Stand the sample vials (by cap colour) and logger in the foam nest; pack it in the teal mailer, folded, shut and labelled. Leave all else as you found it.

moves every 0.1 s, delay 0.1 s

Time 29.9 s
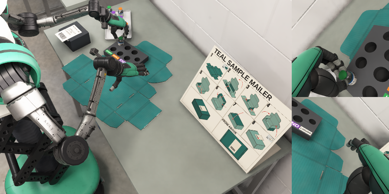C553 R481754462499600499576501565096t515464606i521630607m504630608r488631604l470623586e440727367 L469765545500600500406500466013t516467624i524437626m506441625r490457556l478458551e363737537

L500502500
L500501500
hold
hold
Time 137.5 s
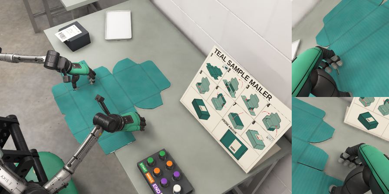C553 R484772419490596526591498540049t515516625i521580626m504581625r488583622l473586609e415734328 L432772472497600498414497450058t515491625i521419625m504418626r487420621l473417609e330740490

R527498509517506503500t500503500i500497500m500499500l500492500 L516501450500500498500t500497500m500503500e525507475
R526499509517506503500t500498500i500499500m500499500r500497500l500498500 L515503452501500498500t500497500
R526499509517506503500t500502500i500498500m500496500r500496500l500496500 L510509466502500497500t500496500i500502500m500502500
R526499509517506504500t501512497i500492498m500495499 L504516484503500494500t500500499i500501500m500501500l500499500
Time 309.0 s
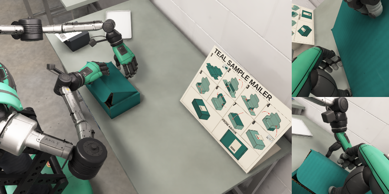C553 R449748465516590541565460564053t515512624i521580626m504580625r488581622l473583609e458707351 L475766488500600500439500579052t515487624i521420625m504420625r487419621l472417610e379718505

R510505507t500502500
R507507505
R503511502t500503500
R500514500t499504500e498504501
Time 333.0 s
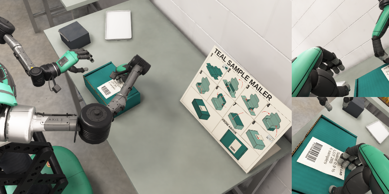C553 R476761463494599491449504586051t515513624i521580625m504580625r488581622l473583609e463695373 L439745483558569542446572456032t515477624i520431625m504430626r487430622l473427609e341726516

Rm500511502 L510496544492502515500
L506497528495502509500
hold
Rm499511503 L501500501
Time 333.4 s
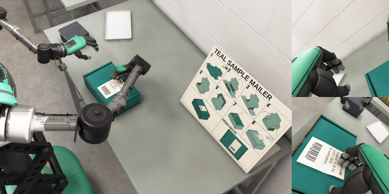C553 R476761463494599491449505586051t515513624i521580625m504580625r488581622l473583609e463695373 L442744498547582533433558453032t515477624i520431625m504430626r487430622l473427609e335715524

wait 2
Rm499511503
L501501502
L502501502
hold
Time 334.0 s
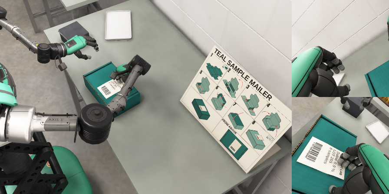C553 R476761463494599491449505586052t515513624i521580625m504580625r488581622l473583609e463695373 L442744497547582534434558453032t515477624i520431625m504430626r487430622l473427609e335714524

L501501501
hold
hold
R500503500t500505500i500495500m500498501r500495500l500495500
R500499500t501510499m500498500l500494500
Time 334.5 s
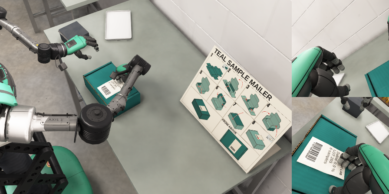C553 R476761463494599491449505586051t515514624i521580625m504580625r488581622l473583609e463695373 L442744498547582534434558453032t515477624i520431625m504430626r487430622l473427609e335714524

R499496501t502523496i499489499m500493499
R498493502t503535489i499482496m500488497
R496494507502498500500t499494501i500502500m500498500
R494497511505497501500t498481504
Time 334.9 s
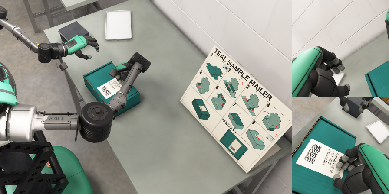C553 R476759464494599490449506586010t517542618i520564623m504571624r488576622l473578609e464694373 L442744498547582534434558453032t515477624i520431625m504430626r487430622l473427609e335715525

R493500514506497502500
R494501514505498501500
R496505509504498500500
R497507505
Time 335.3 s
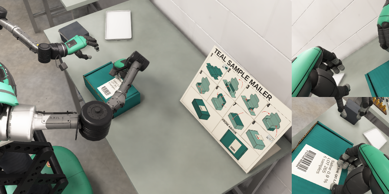C553 R473759469493600497446499584041t515519624i521575625m504575625r488576622l473578609e463696376 L442744498547582534434558453032t515477624i520431625m504430626r487430622l473427609e335714524

R499506501
R499504499
R496498497
R491493493
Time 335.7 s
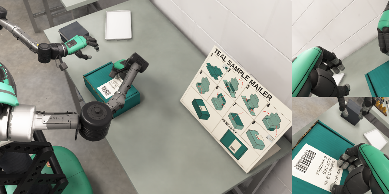C553 R473761470493600498445497583042t515518624i521575625m504575625r488576622l473578609e462698377 L442744498547582534434558453032t515477624i520431625m504430626r487430622l473427609e335714524

R485493488
R480498485500500501500e503496479
R484503489
R492506494
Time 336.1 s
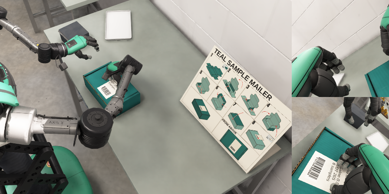C553 R466759465493600499445497583042t515518624i521575625m504575625r488576622l473578609e463697370 L442744498547582534434558453032t515477624i520431625m504430626r487430622l473427609e335714524

R497506498
R499502499
R500496494499500499500
R499493487497500499500
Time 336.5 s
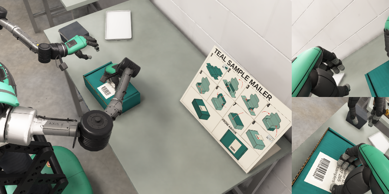C553 R465761464492600498445497583042t515518624i521575625m504575625r488576622l473578609e463697368 L442744498547582534434558453032t515477624i520431625m504430626r487430622l473427609e335714524

R499494481496500499500
R499498478496500499500
R499504485497500499500
R500508495
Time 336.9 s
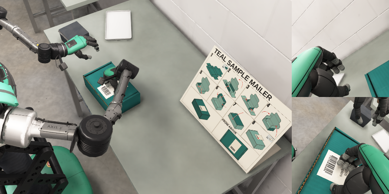C553 R464759456494600493445503584042t515518624i521575625m504575625r488576622l473578609e464695362 L442744498547582534434558453032t515477624i520431625m504430626r487430622l473427609e335714524

R500503500
R499496501
R491494503502500501500
R483496505504500501500
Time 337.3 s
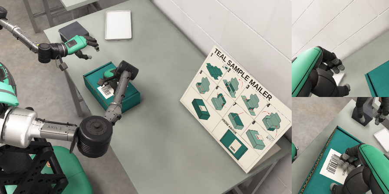C553 R464760456494600493445503584042t515518624i521575625m504575625r488576622l473578609e464695361 L442744498547582534434558453032t515477624i520431625m504430626r487430622l473427609e335714524

R481500506504500501500
R485503505503500501500e500501499
R491508503502500501500
R497509501
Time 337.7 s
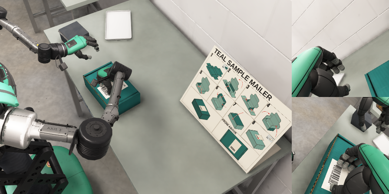C553 R457760458493600498445498584042t515518624i521575625m504575625r488576622l473578609e463696360 L442744498547582534434558453032t515477624i520431625m504430626r487430622l473427609e335715524

R500506500
R500503500
hold
hold
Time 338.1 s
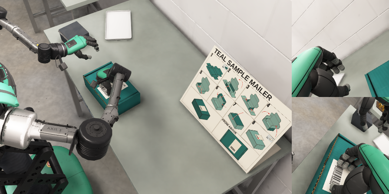C553 R456762459493600498445497584042t515518624i521575625m504575625r488576622l473578609e463697360 L442744498547582534434558453032t515477624i520431625m504430626r487430622l473427609e335715524

R500492499t500497500i500503500m500504500r500503500l500504500
R501482498t500490500i500509500m500511500r500508500l500509500
R505477494501504501500t500486500i500514500m500514500r500513500l500510500
R508480487502508502500t500488500i500512500m500511500r500512500l500508499
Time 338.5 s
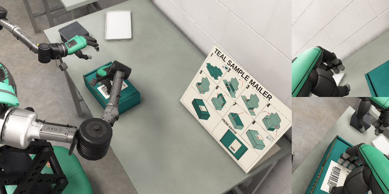C553 R457757458493600499446497584055t515512624i521582625m504583625r488582622l473585609e463695360 L442744498547582534433558453032t515477624i520431625m504430626r487430622l473427609e335715524

R512484480502512503500
R515487476503514504500t500498500l500503499e495491466
R516488475503515504500l500503499
R516488475503515503500
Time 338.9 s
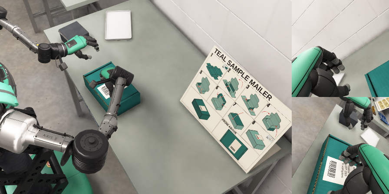C553 R462751450489599504462492592073t515503624i521591625m504591625r488591622l473591608e462692348 L442744498547582534434558453032t515477624i520431625m504430626r487430622l473427609e335715524

R516489475502515503500
R516488474502516504500
R516488474503516504500
R516488475503515504500
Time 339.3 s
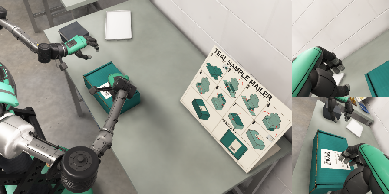C553 R469745439486598511485487598073t515503624i521591625m504591625r488592622l473593608e458689334 L442744498547582534434558453032t515477624i520431625m504430626r487430622l473427609e335714524

R516488475503515504500
R515490477502514503500
R509494485501509502500
R503497495
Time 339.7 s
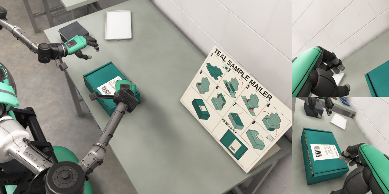C553 R475741429484597518507483598073t515503624i521591625m504591625r488592622l473593608e451686322 L442744498547582534434558453032t515477624i520431625m504430626r487430622l473427609e335714524

hold
R500500501
hold
hold
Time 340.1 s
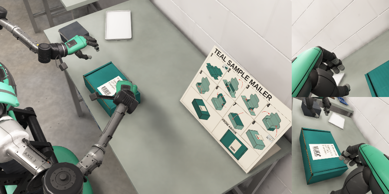C553 R475741429484597519508483598073t515503624i521591625m504591625r488592622l473593608e450686320 L442744498547582534434558453032t515477624i520431625m504430626r487430622l473427609e335714524

hold
hold
hold
hold
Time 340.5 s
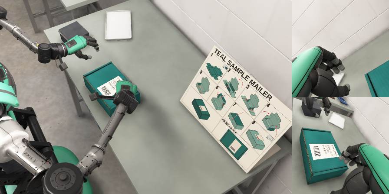C553 R475741429484597518508483598073t515503624i521591625m504591625r488592622l473593608e450686321 L442744498547582534434558453032t515477624i520431625m504430626r487430622l473427609e335714524

hold
hold
